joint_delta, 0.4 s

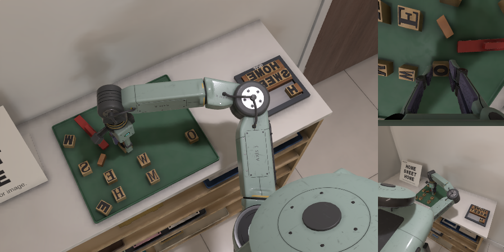R joints 41 109 -84 100 -70 92 -33, 709 98 38, -1 0 -100, 100 6 -1, 35. Torso joints 568. Base. Camera 147 267 1226, 36 -27 -89, -61 -79 -1

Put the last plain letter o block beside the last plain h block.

R502518522482521522493465 B500500500
